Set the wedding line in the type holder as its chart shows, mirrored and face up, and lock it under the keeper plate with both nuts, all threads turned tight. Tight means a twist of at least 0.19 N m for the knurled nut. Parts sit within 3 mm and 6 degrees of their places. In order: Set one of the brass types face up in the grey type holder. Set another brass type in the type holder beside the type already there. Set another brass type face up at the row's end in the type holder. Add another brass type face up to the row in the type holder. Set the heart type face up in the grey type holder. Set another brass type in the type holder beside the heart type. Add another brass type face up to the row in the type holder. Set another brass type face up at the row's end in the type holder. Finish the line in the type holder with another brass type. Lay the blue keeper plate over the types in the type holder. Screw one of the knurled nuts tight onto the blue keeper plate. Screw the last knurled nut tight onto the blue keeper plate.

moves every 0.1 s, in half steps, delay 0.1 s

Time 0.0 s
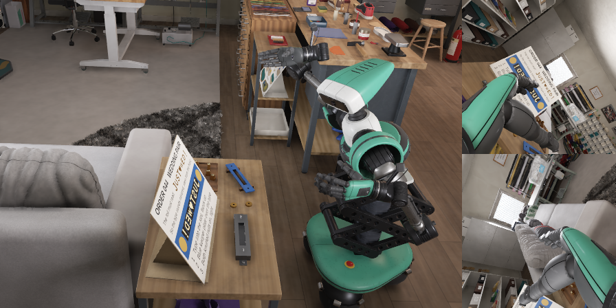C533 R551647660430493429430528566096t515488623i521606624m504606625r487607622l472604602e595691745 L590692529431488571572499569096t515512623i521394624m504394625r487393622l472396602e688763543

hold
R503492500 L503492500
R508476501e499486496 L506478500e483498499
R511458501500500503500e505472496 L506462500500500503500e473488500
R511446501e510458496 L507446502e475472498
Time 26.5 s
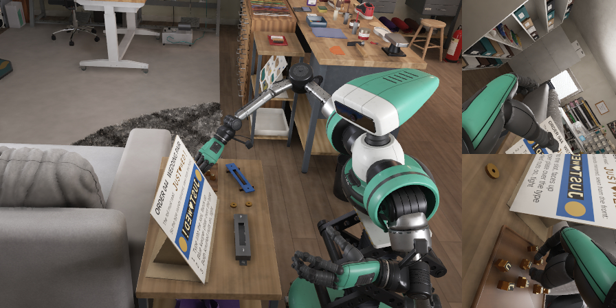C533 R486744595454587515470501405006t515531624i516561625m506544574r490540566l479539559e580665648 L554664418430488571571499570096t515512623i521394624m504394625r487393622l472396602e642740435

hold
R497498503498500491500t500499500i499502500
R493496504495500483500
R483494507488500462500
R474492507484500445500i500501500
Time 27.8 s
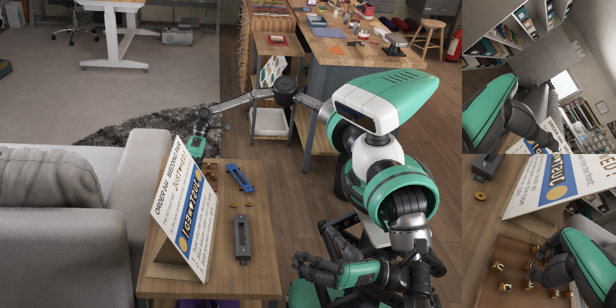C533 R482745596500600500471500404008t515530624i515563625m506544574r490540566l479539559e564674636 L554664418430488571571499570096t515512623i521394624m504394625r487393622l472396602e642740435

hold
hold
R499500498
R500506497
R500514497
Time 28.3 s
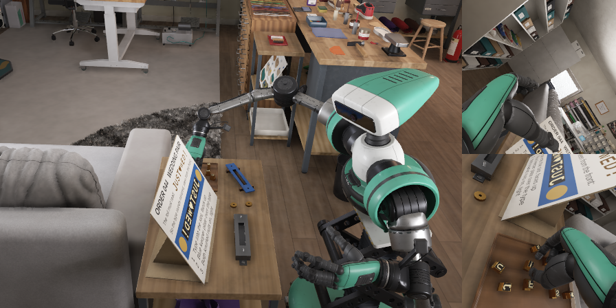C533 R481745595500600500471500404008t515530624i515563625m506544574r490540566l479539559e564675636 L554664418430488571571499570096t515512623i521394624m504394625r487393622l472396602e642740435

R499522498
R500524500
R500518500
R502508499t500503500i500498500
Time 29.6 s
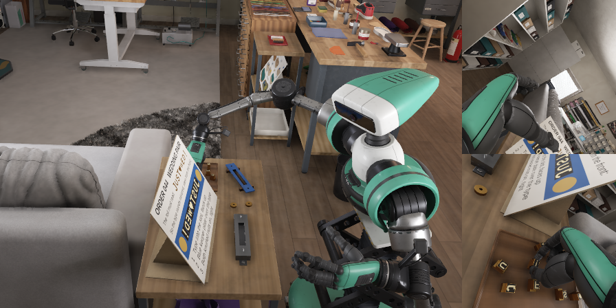C533 R481750595500600500471500404003t515534624i516559625m506544572r490540563l479539557e563677635 L554664418430488571571499570096t515512623i521394624m504394625r487393622l472396602e642740435

R500466500
R500464500m500500498r500501499l500501499
R503470500500496500500
R507482502500480500500
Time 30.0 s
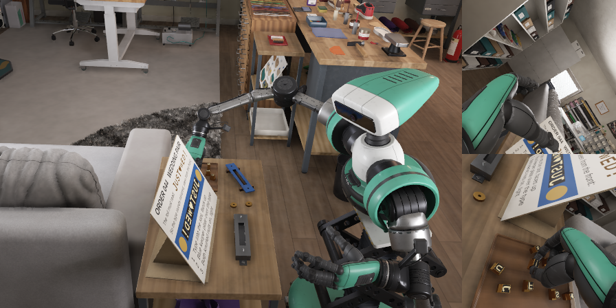C533 R481744595500600500471500404003t515534624i516559625m506544569r490540561l479540556e564674636 L554664418430488571571499570096t515512623i521394624m504394625r487393622l472396602e642740435

R510492502500464500500
R514500501500454500500
R514500498500456500500
R510504499500470500500
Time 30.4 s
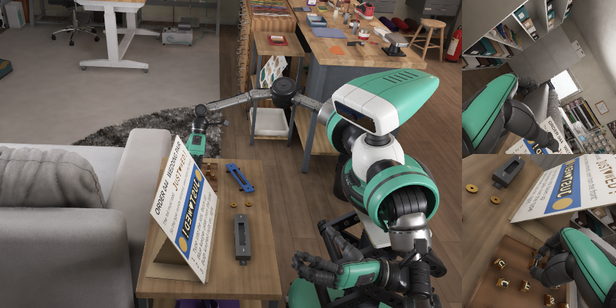C533 R483742595499600500493500400003t515534624i516559625m506544568r490541561l478540555e561676633 L554664418430488570571499570096t515512623i521394624m504394625r487393622l472396602e642740435

R506510500502486499500
R501520502
R500528500
R500530500
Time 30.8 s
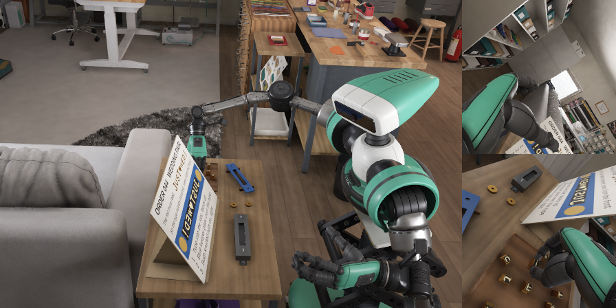C533 R485744595500600500507500400003t515534624i516559625m506544568r490541561l478540555e559678630 L554664418430488571571499570096t515512623i521394624m504394625r487393622l472396602e642740435

R500524500e495506494
R500518500e496502493
R500508500e496500495
hold
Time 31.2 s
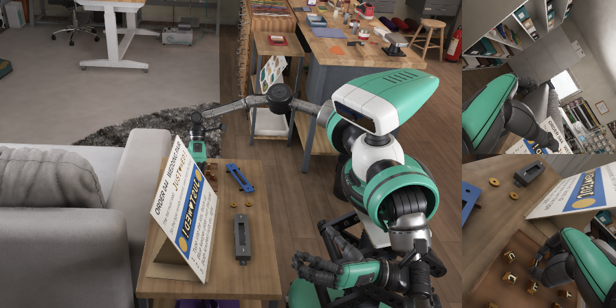C533 R484750595500600500507500400003t515534624i516559625m506544568r490541561l478540555e558680629 L554664418430488571571499570096t515512623i521394624m504394625r487393622l472396602e642740435

hold
hold
hold
R500494500
R500486500
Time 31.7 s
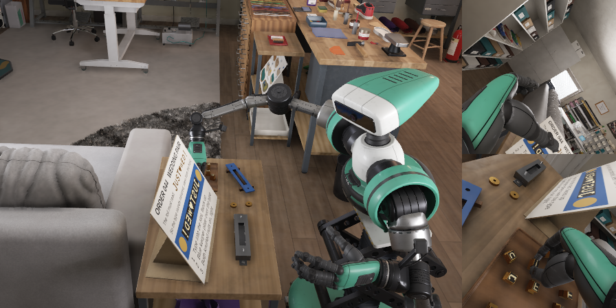C533 R485750595500600500507500400003t515534624i516559625m506544568r490541561l478540555e558680629 L554664418430488571571499570096t515512623i521394624m504394625r487393622l472396602e642740435

R500468500
R502454499
R504452499498500501500
R513460499498502501500t502504499
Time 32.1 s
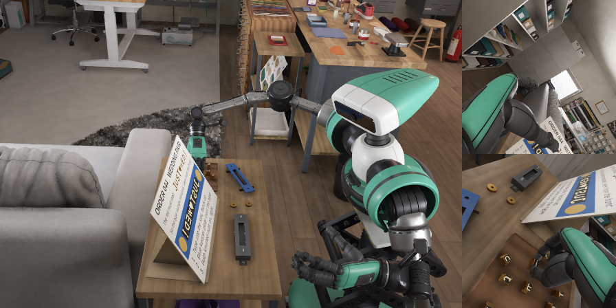C533 R485743595500600500507500400003t515534624i516559625m506544568r490541561l478540555e559677629 L554664418430488571571499570096t515512623i521394624m504394625r487393622l472396602e642740435

R534468497497506508500
R559472491496512517500
R583472488496516522500
R596470485496518525500
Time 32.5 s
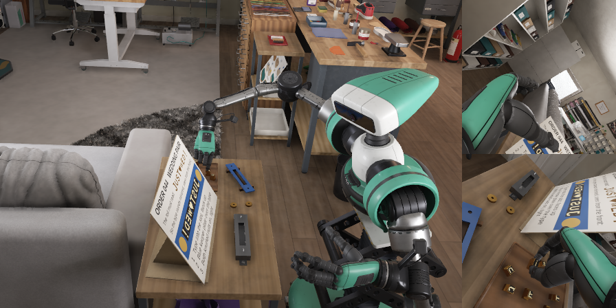C533 R493737594491600499501499400003t516534624i516559625m506544568r490541561l478540555e568671640 L554664418430488571571499570096t515512623i521394624m504394625r487393622l472396602e642740435

R606470481494518529500
R618468477494518532500
R619468472495518531500
R595472475497514524500
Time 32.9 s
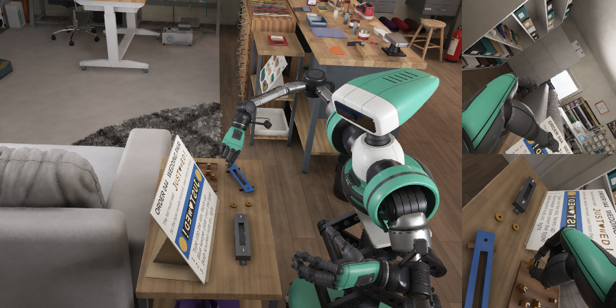C533 R515730590468595499487495401003t516534624i516559625m506544568r490541561l478540555e596674659 L554664418430488571571499570096t515512623i521394624m504394625r487393622l472396602e642740435

R561482484498510515500t499504499
R529494493501506507500
R511500498
hold
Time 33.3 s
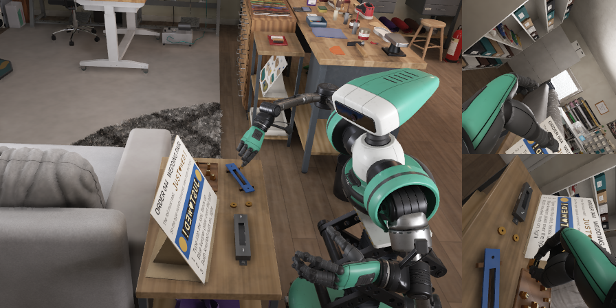C533 R526726587458591501481492402003t515534624i516559625m506544568r490541561l478540555e613690663 L554664418430488571571499570096t515512623i521394624m504394625r487393622l472396602e642740435

hold
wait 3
R500500503
R498502504
R498502507501500502500e500510497
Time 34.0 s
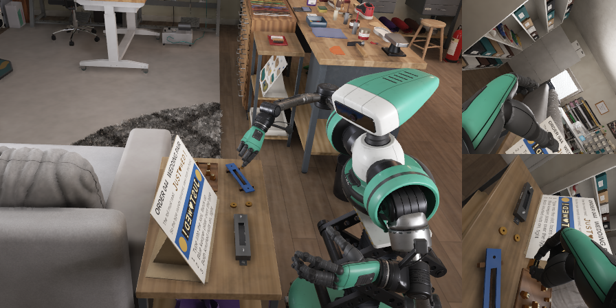C533 R526727587458591501481493402003t515534624i516559625m506544568r490541561l478540555e613690663 L554664418430488571571499570096t515512623i521394624m504394625r487393622l472396602e642740435

R498504507e500512497
R498504504503498500500e499514498
R498506501503498500500e495514497
R497506500504498502500e492510497
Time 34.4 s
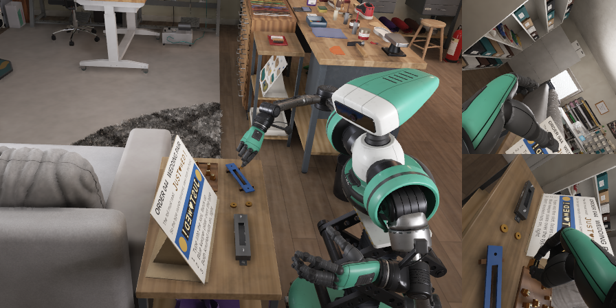C533 R525728589458591502481494402003t515534624i516559625m506544568r490541561l478540555e613693663 L554664418430488571571499570096t515512623i521394624m504394625r487393622l472396602e642740435

R498506494504496502500e489510496
R498506489503494500500e487506498
R498504486503492500500e486500499
R498506486503492500500e482494497
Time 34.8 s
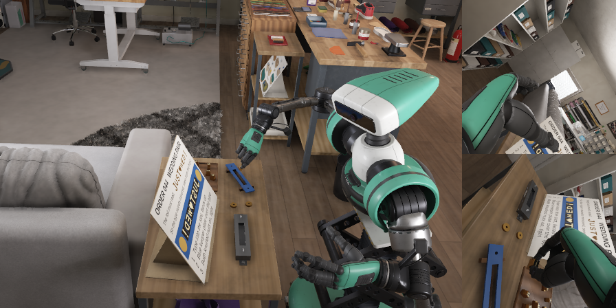C533 R525729587457590503484496401003t515534624i516559625m506544568r490541561l478540555e611695663 L554664418430488571571499570096t515512623i521394624m504394625r487393622l472396602e642740435

R498504486501494502500e489500499
R498502486501494502500e489518496
R501502480501492502500e481544487
R499502469503488500500e470564481
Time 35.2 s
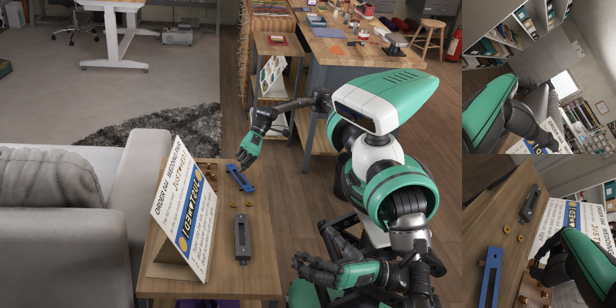C533 R524730585457590503489498401003t515534624i516559625m506544568r490541561l478540555e608695662 L554664418430488571571499570096t515512623i521394624m504394625r487393622l472396602e642740435

R499504456504482502500e456564472
R499502445505476503500e447554467
R503498434505472503500e441542464
R508496427505470503500e436530460
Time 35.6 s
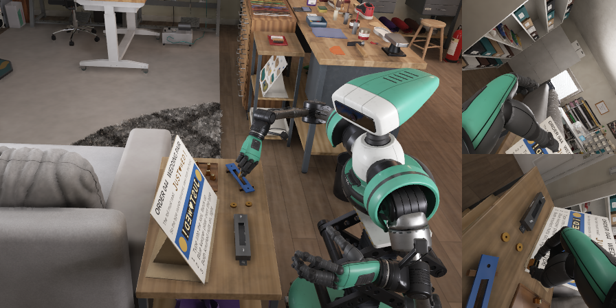C533 R524731576456590500501501400003t515534624i516559625m506544568r490541561l478540555e599708657 L554664418430488570571499570096t515512623i521394624m504394625r487393622l472396602e642740435

R511494424503468503500e436516460
R512494426503466503500e437506462
R513492427503466503500e440494465
R516494433504466505500e445486468
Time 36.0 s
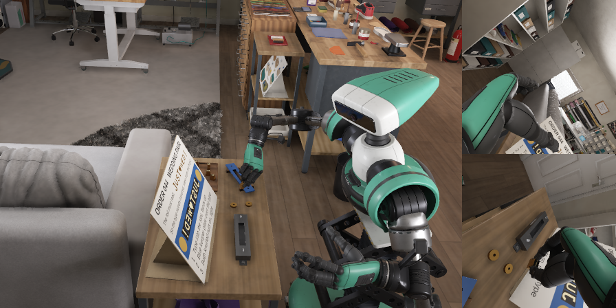C533 R525730560455589493525505403003t515534624i516559625m506544568r490541561l478540555e585712649 L554664418430488570571499570096t515512623i521394624m504394625r487393622l472396602e642740435

R519494440504468505500e454482471
R519496449503470503500e462478478
R516498457500472503500e469476482
R513502467500476503500e475478487
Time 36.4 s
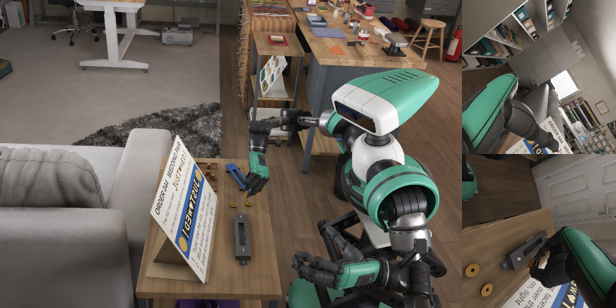C533 R529729546455588485546509412003t515534624i516559625m506544568r490541561l478540555e575708643 L554664418430488570571499570096t515512623i521394624m504394625r487393622l472396602e642740435

R511502477501480502500e481482490
R508500482501486502500e486484491
R505500488498490501500e492488494
R503500495498494501500e496492498
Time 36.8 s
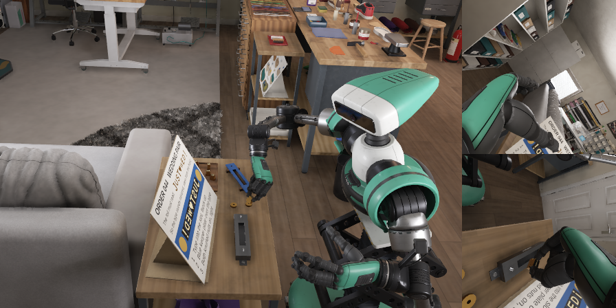C533 R531730540456588479559510420003t515534624i516559625m506544568r490541561l478540555e570704640 L554664418430488571571499570096t515512623i521394624m504394625r487393622l472396602e642740435

hold
hold
hold
hold
